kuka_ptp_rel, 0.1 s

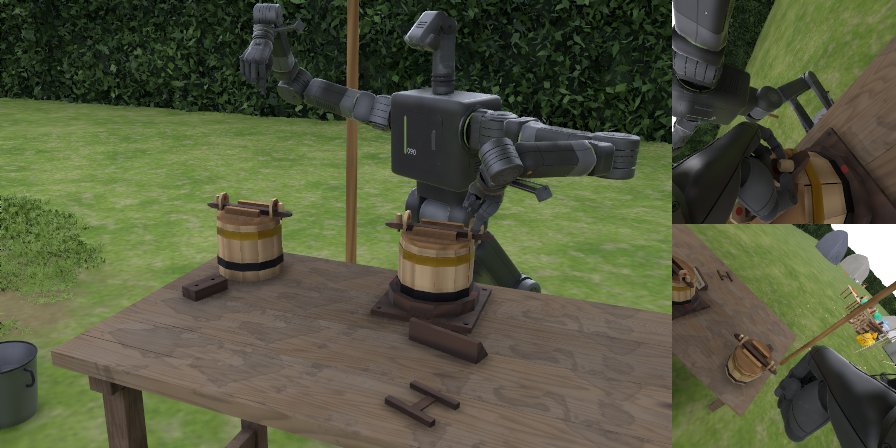R joints 116 63 -65 95 108 -97 1, 416 -299 454, 0 0 -100, 76 65 0, 0, tips 22 44 80, 18 48 125, 6 44 75, -10 40 66, -22 39 60. L joints 91 89 -86 104 133 -105 -135, 281 387 193, 17 -33 -93, 86 51 -2, 8, tips 17 -30 106, 19 -61 108, 7 -45 62, -10 -43 56, -22 -42 50. Torso joints 284. Base. Camera 1320 1276 638, -56 -77 -31, -81 59 0

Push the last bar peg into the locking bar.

L: PTP_REL {A1 0.01, A2 -0.01, A3 0.01, A4 0.04, A5 0.02, A6 0.02, A7 0.06}
L: GRIP(7.5)
L: SET_index({index_x -0.5, index_y -1.0, index_z 0.0})
L: SET_middle({middle_x 0.0, middle_y 1.0, middle_z 3.5})
L: SET_ring({ring_x 0.1, ring_y 1.1, ring_z 2.1})
L: SET_little({little_x -0.2, little_y 0.5, little_z 1.5})
